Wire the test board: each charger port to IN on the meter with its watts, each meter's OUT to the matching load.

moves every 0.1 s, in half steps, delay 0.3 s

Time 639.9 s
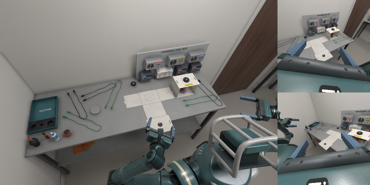C552 R645677372409519536537501593110e735729337 L534681344524532592594517470110e478725285

hold
R500494500 L500494500
R500482500e500482500 L500482500e500480500
R500464500e500464500 L500464500e500464500
R500452500e500452502 L500452500e500452500
R500450500e501452506 L500450500e500448498
R500452500e501454506 L500452500e500452498
R500458500e500458500 L500458500e500458500
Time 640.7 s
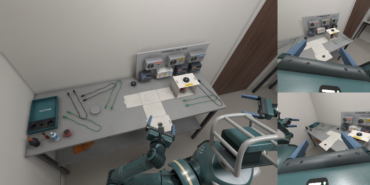C552 R645670371409519536537501593110e735722338 L534674344524532592594517470110e478718285

R500470500e500468490 L500470500e503472504
R500486500e500484488 L500486500e503488504
hold
hold
hold
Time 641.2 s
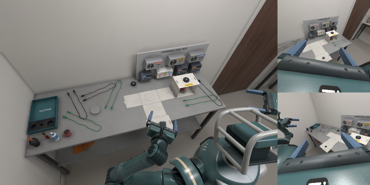C552 R645661372409519536537501593110e735713337 L534665344524532592594517470110e478709285

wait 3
R500500502
R501500506
R501498508498498502500
R502498510499498504500e497508507
R505498513499498504500e496510511
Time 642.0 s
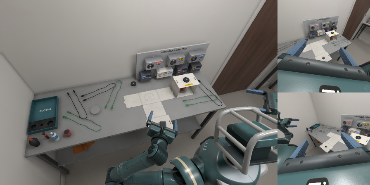C552 R645661372409519536537501593110e735713337 L534665344524532592594517470110e478709285

R505498517499498504500e496510513
R504500520499498504500e496508513
R502500522497498505500e497508515
R502500524497496505500e495512519
R503502528497496505500e495510517
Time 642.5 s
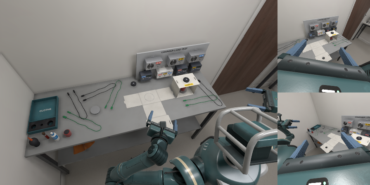C552 R646660375407516534535504594110e734715339 L534665344524532592594517470110e478709285

R502504532497496505500e495510517
R498506533497496507500e491510520
R498506535497496507500e491510520
R497510539497496505500e492510522
R493512540496496503500e491512528
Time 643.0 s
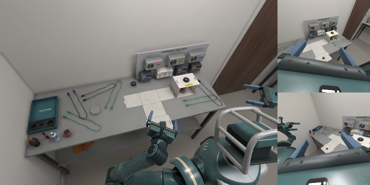C552 R647661383405513530531508595110e732718344 L534665344524532592594517470110e478709285

R492514542494496503500e491510526
R488518545494496503500e490508524
R484522546496496501500e491508526
R482526546496496501500e489506527
R480528546496496499500e489506528
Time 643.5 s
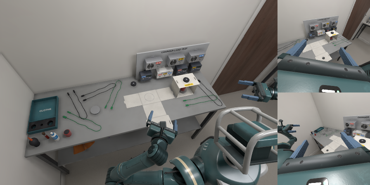C552 R645664393404510525527513595110e730720351 L534665344524532592594517470110e478709285

R476532545495496497500e487504531
R472536546495494497500e487502531
R470540546495496495500e487500529
R468544545497496493500e487500529
R467546543497496493500e485500529
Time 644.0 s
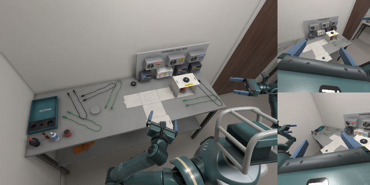C552 R639671405403512521523517596110e727721359 L534665344524532592594517470110e478709285

R465550541496496491500e487496529
R465554539498496488500e489492527
R466558537497496486500e490492524
R468560534497496486500e488492525
R469562532499498486500e488492523
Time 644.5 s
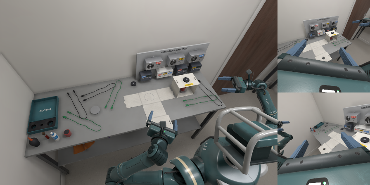C552 R630683417403519516520518596110e723720366 L534665344524532592594517470110e478709285

R473564531501498484500e488492523
R477566529501498482500e491486520
R478566526499498482500e491486520
R482568526501498482500e493484518
R488568523501498482500e495484515
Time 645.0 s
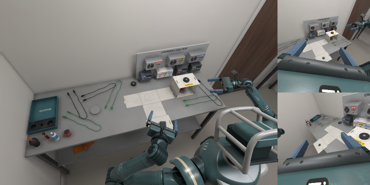C552 R622700426406532513519516597110e720718372 L534665344524532592594517470110e478709285

R494566521501498482500e494486513
R498566521503498481500e496486511
R499564518503498481500e496484511
R505560517503498481500e496484511
R509558517503498481500e498486509
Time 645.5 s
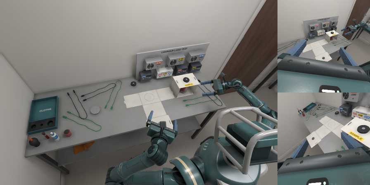C552 R619717433413547512520512597110e718714377 L534665344524532592594517470110e478709285

R511556516503500483500e499484506
R513552514503500483500e497488507
R516548511501498486500e499490504
R516546511501498486500e497488507
R516540511501500486500e499490504
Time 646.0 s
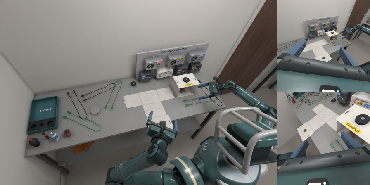C552 R621733437421561512520506598110e717710379 L534665344524532592594517470110e478709285

R518536509502500487500e500492502
R518532507502500489500e500490502
R516528507502500489500e500490502
R513522506501500492500
R511518504501498494500
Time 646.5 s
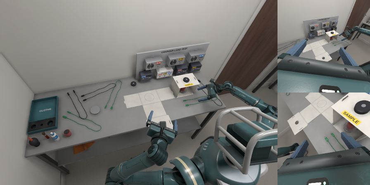C552 R625744440429570512519503598110e717708380 L534665344524532592594517470110e478709285

R509514502501498494500
R504510501
R502506502
hold
hold
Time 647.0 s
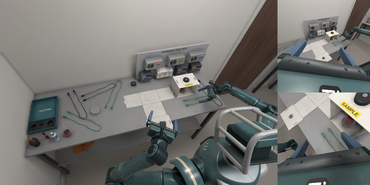C552 R628749441434574513519500598110e716707381 L534665344524532592594517470110e478709285

hold
R496506503500500498475
R493516507500500498460
R486530515500500498460
R480542522500500498460e475516521
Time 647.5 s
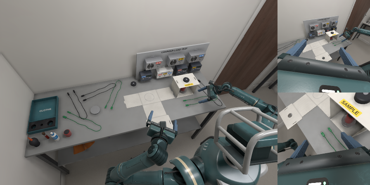C552 R628750442434574513519500598105e716708381 L534665344524532592594517470110e478709285

R473552527500500498460e468518526
R471556530500500498460
R473554529500500498463
R476548525
R483534517500502498500
